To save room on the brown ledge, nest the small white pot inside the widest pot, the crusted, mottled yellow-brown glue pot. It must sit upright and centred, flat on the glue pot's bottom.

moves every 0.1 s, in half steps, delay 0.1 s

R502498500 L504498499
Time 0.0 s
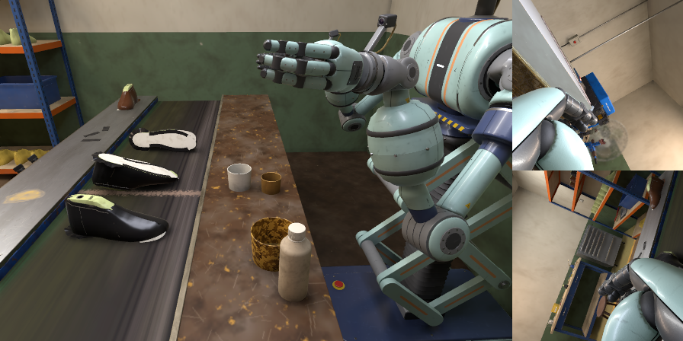C526 R518531506427484434432520571096t515488623i521606624m504606625r487607622e603596562 L511512371402484515514505599096t515512623i521394624m504394625r487393622e594596378

hold
Li501500500r500511501
Li502500500m501500500r500542494
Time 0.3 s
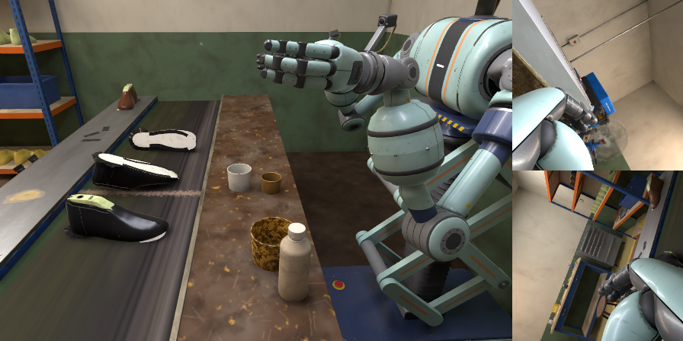C526 R518531506427484434432520571096t515488623i521606624m504606625r487607622e603596562 L511512371402484515514505599096t515512623i521394624m504394625r487394622e594596378

Li502500500m502500500r502563467
Lr503550448
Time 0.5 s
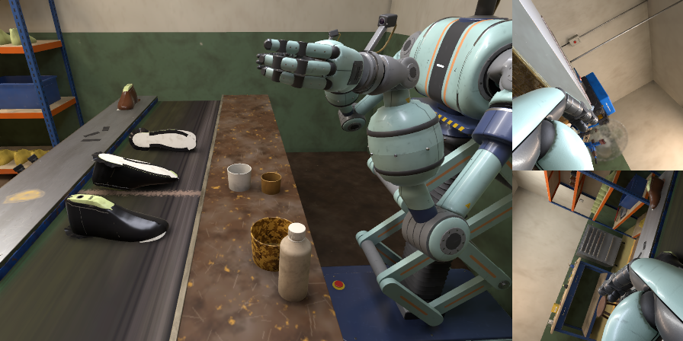C526 R518531506427484434432520571096t515488623i521606624m504606625r487607622e603596562 L511512371402484515514505599096t515512623i523395624m505394625r487424620e594596378

Lr502522457
Lr501502478
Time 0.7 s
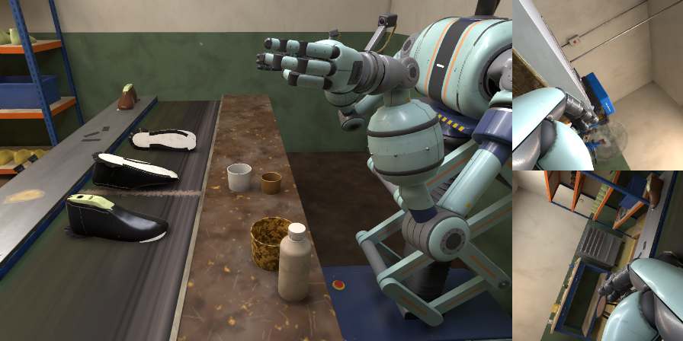C526 R518531506427484434432520571096t515488623i521606624m504606625r487607622e603596562 L511512371402484515514505599096t515512623i523394624m506394625r490460580e594596378

Lr500500492
L502498502i500502501r500500496
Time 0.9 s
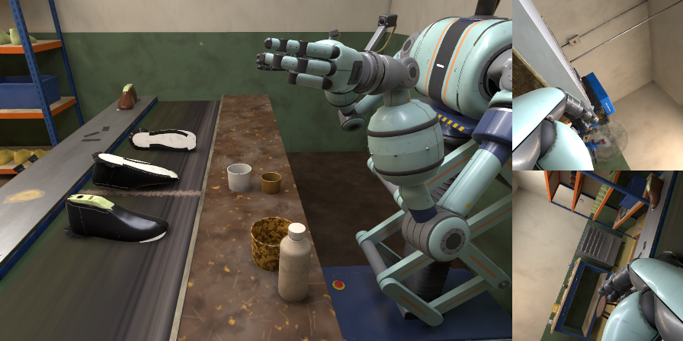C526 R518531506427484434432520571096t515488623i521606624m504606625r487607622e603596562 L511512371402484515514505599096t515512623i523394624m506394625r490460569e594596378

L496500513496504497500t500496501i500507501m500504500
L484502528489508493500t500493501i500510501m500507500
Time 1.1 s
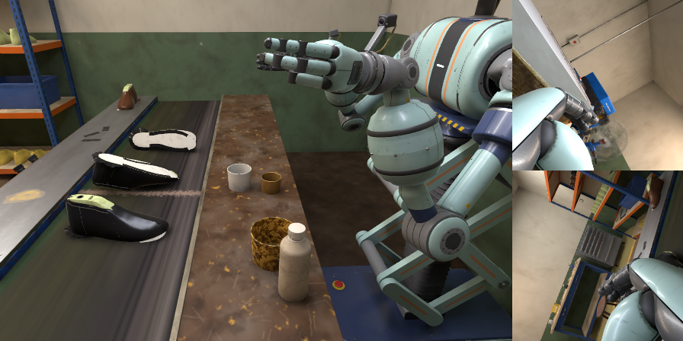C526 R518531506427484434432520571096t515488623i521606624m504606625r487607622e603596562 L511512371402485515514505599096t515512623i523396625m506394625r490460567e594596378

L470506546480514488500t500491501i501511500m500510500
L460510566474520483500t500490500i501510500m500510500e485480478
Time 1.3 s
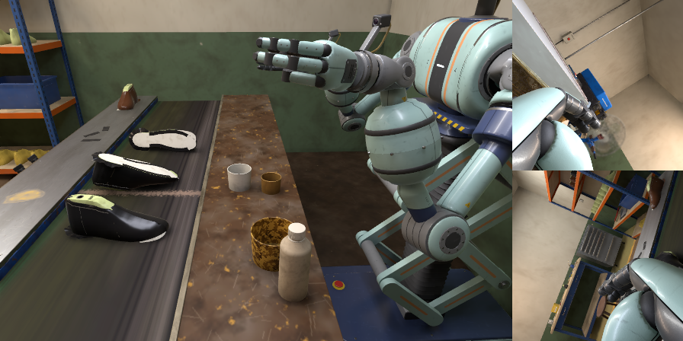C526 R518531506427484434432520571096t515488623i521606624m504606625r487607622e603596562 L508513375403489519518510598090t515507624i523404626m506399625r490460566e594595378

L456514580467524480500t500490500i500510500m500511500e482474472
L455518589461526479500t500489500i500510500m500511500e480468474
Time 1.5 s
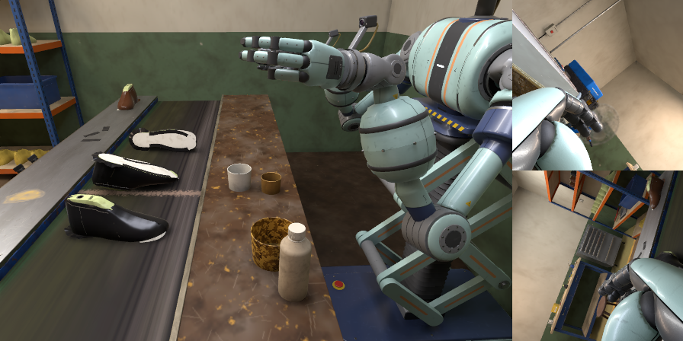C526 R518531506427484434432520571096t515488623i521606624m504606625r487607622e603596562 L503515383404498528527519594077t515500624i524410626m506406625r490460566e592593375

L460522592459528479500t500489500i500504500m500511500e479466477
L464526594457528481500t500494500i500504500m500505500e477466477
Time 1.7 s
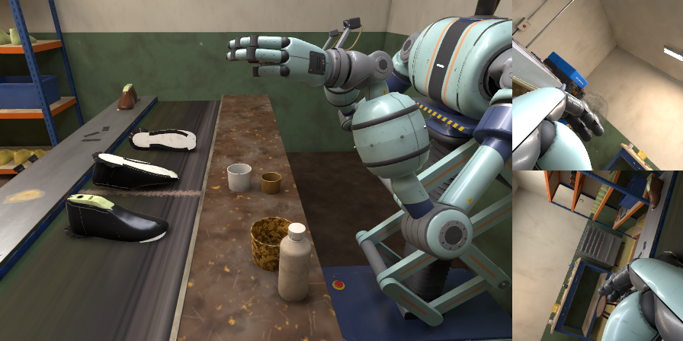C526 R518531506427484434432520571096t515488623i521606624m504606625r487607622e603596562 L498518394408511537538530587063t515494624i524417626m506413625r490460566e590590372

L468530593455530484500t500496500i500503500m501505500e477464479
L474532592453532484500t500497500i500502500m500502500e475462481
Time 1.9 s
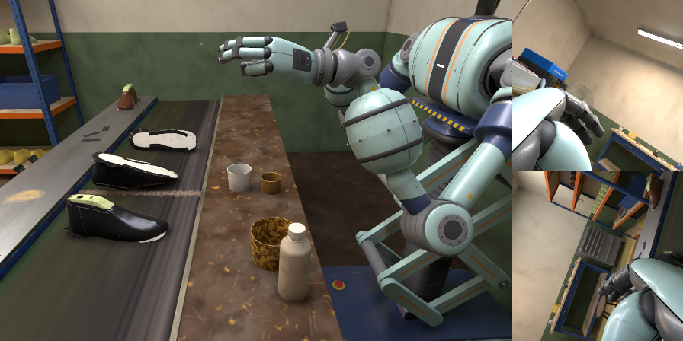C526 R518531506427484434432520571096t515488623i521606624m504606625r487607622e603596562 L494522404413523543549540577057t515489624i524418626m506417625r490460566e588586369

L480534591454532486500t500487499i499506499m500507499r500500498e474460483
L483540587454530488500t500498500i500501500m500501500r501500500e474460487
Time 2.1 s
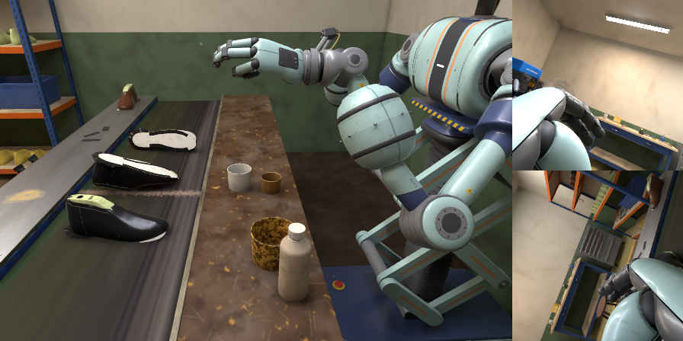C526 R518531506427484434432520571096t515488623i521606624m504606625r487607622e603596562 L491526414420536548560549563053t515487624i524419625m506419625r490460566e586582367

L487542584452532488500i500499500r500500501
L493546582450534490500r500500501
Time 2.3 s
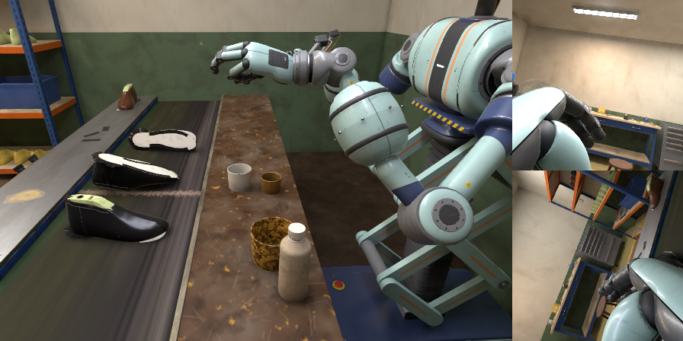C526 R518531506427484434432520571096t515488623i521606624m504606625r487607622e602596562 L490532424428549549569556546046t515483624i523422625m506421625r490460566e583578365

L496548577451534492500
L500552575451534492500t500501500
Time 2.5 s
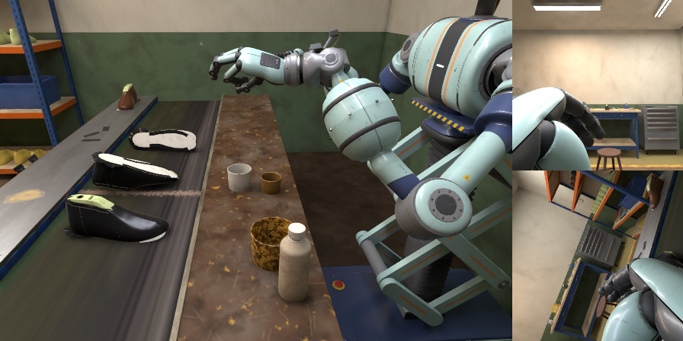C526 R518531506427484434432520571096t515488623i521606624m504606625r487607622e603596562 L489538433436560548576560526050t515486624i524420625m506420625r490460566e581574364

L503554568453534494500
L506558564451536496500
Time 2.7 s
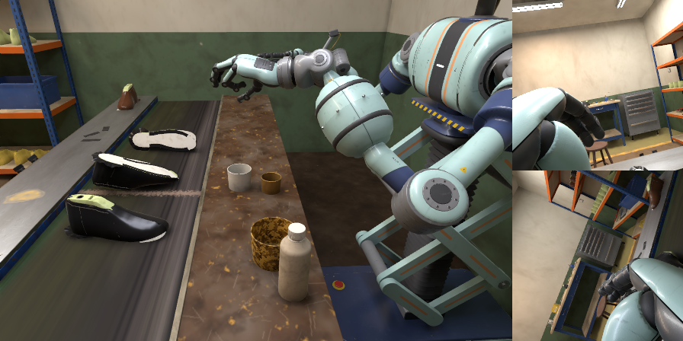C526 R518531506427484434432520571096t515488623i521606624m504606625r487607622e603596562 L489544440443570543579561505051t515486624i524420625m506420625r490460566e578570364

L508562557451538496500
L511564551453538498500
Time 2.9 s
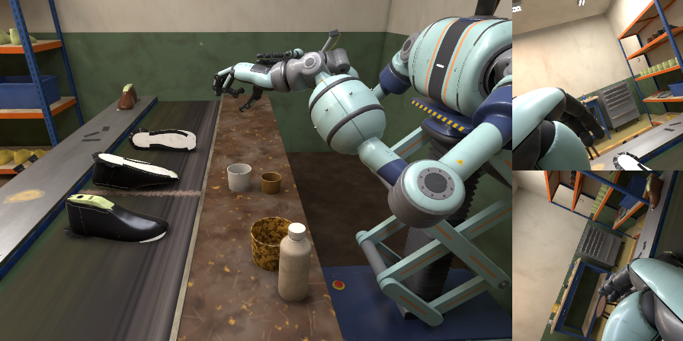C526 R518531506427484434432520571096t515488623i521606624m504606625r487607622e603596562 L490551447450578537579559483051t515486624i524420625m506420625r490460566e576566364

L512566547453538498500
L513568541453538498500
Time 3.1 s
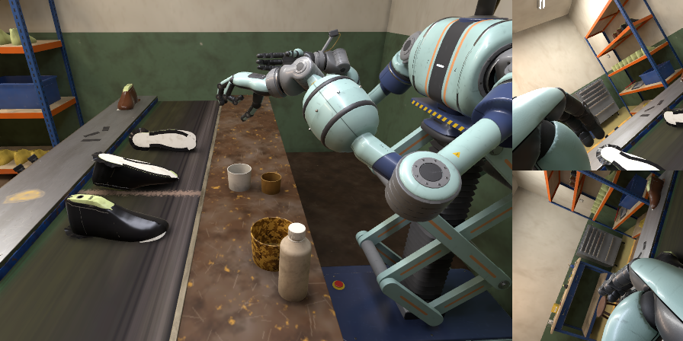C526 R518531506427484434432520571096t515488623i521606624m504606625r487607622e603596562 L491559452455585529576553462051t515486624i524420625m506420625r490460566e574563364

L513570535454540500500
L514572526456540500500
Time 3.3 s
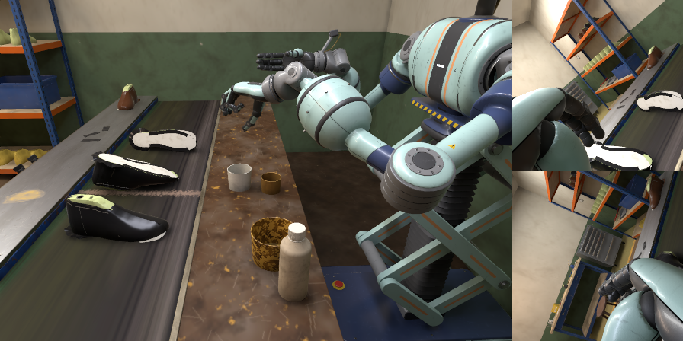C526 R518531506427484434432520571096t515488623i521606624m504606625r487607622e603596562 L492567455459589519569544442051t515486624i524420625m506420625r490460566e572559365

L513570520460540501500e481476521
L512568517462538501500e481478523
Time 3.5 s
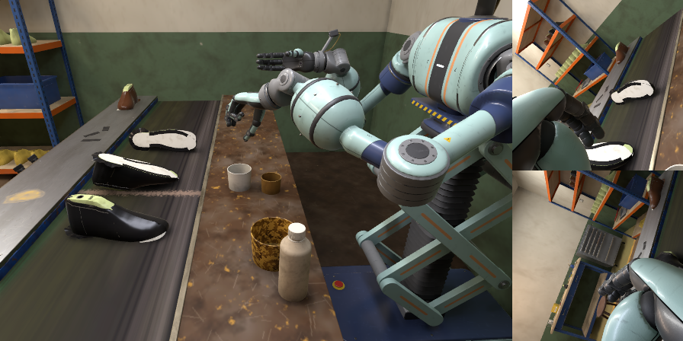C526 R518531506427484434432520571096t515488623i521606624m504606625r487607622e603596562 L493575458461592510559533426051t515486624i524420625m506420625r490460566e570556367

L511564511464536501500
L509560505468534500500
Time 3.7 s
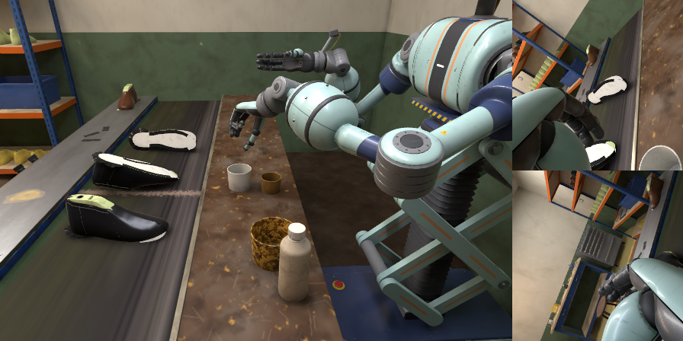C526 R518531506427484434432520571096t515488623i521606624m504606625r487607622e603596562 L494583459462592503547522414051t515486624i524420625m506420625r490460566e568554368

L506552501474528499500
R504498499 L506544499478524501500
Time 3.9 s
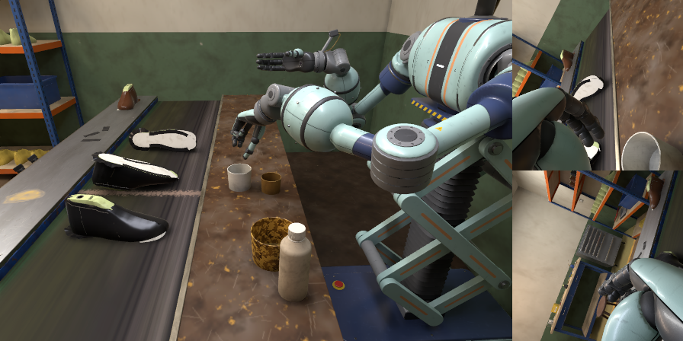C526 R518531506427484434432520571096t515488623i521606624m504606625r487607622e603596562 L494590459462592497536512407051t515486624i524420625m506420625r490460566e567553370

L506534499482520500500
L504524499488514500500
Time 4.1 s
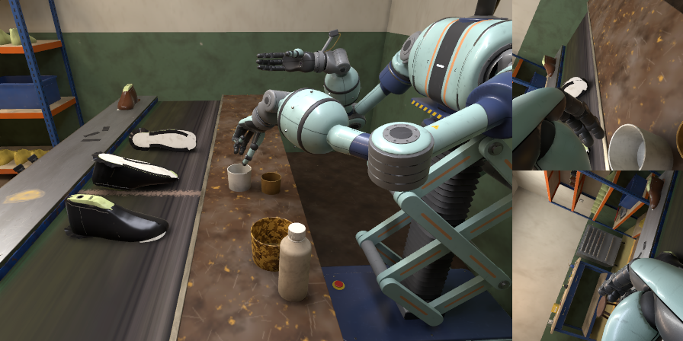C526 R518531506427484434432520571096t515488623i521606624m504606625r487607622e603596562 L495594459461592493528504404051t515486624i524420625m506420625r490460566e566552372

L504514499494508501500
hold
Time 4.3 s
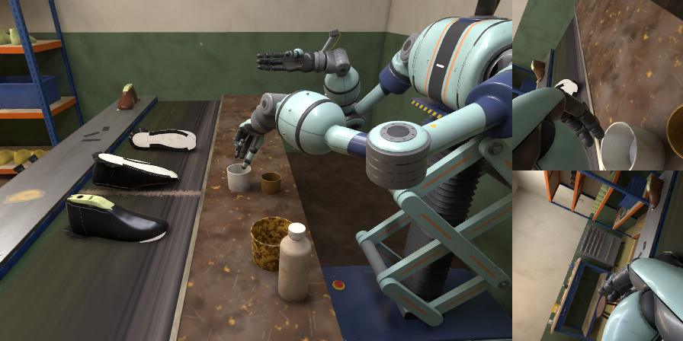C526 R518531506427484434432520571096t515488623i521606624m504606625r487607622e603596562 L495597459461592491523501403051t515486624i524420625m506420625r490460566e566552373

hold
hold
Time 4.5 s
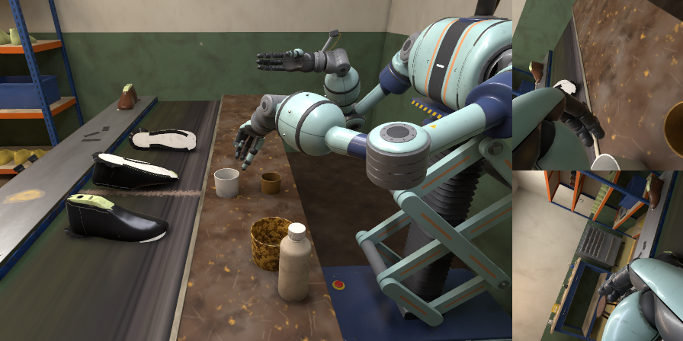C526 R518531506427484434432520571096t515488623i521606624m504606625r487607622e603596562 L495597459460591491523501403051t515486624i524420625m506420625r490460566e566552373

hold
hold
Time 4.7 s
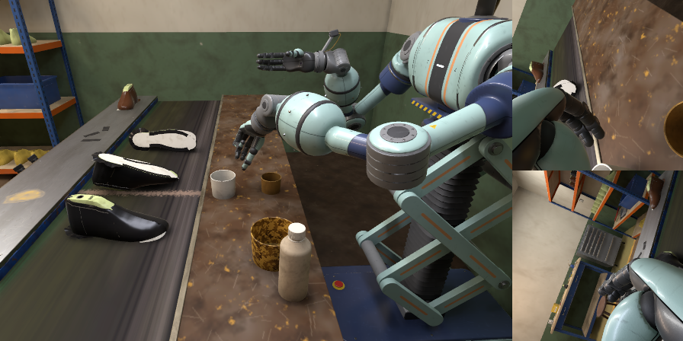C526 R518531506427484434432520571096t515488623i521606624m504606625r487607622e603596562 L495597459460591491523501403051t515486624i524420625m506420625r490460566e566552373

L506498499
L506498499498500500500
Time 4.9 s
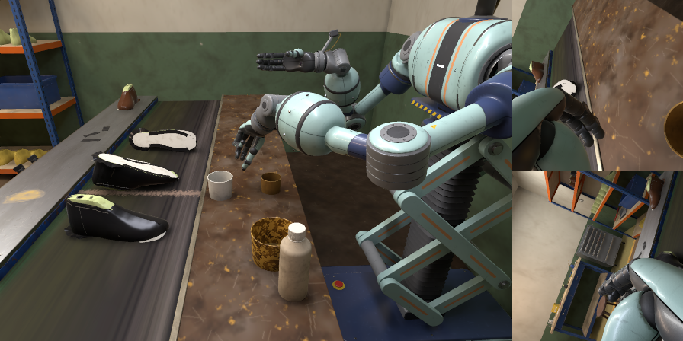C526 R518531506427484434432520571096t515488623i521606624m504606625r487607622e603596562 L495597459460591491523501403051t515486624i524420625m506420625r490460566e566552373

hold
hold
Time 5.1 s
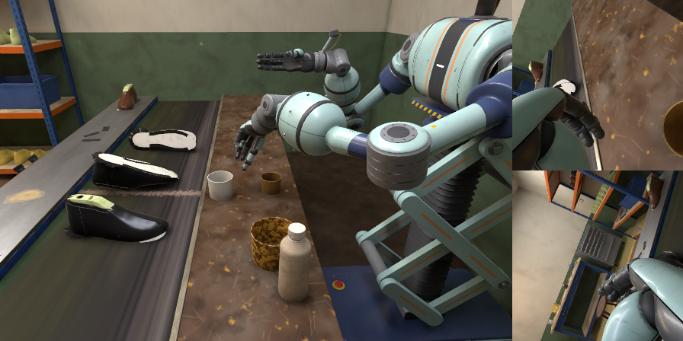C526 R518531506427484434432520571096t515488623i521606624m504606625r487607622e603596562 L495597458460591491523500403051t515486624i524420625m506420625r490460566e566552373

L502496500
L490492489500498500500
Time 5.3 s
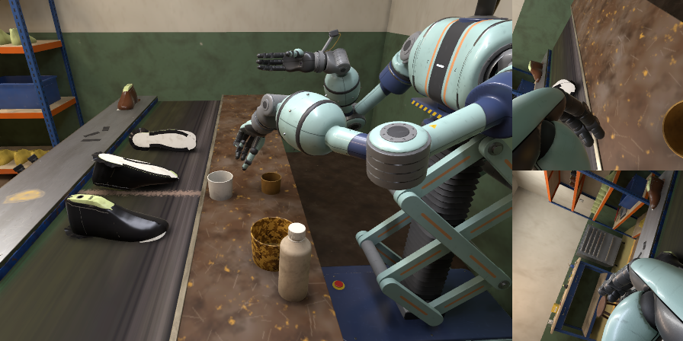C526 R518531506427484434432520571096t515488623i521606624m504606625r487607622e603596562 L495597458460591491523500403051t515486624i524420625m506420625r490460566e566552373

L479488477500494500500
L474488469500492500500
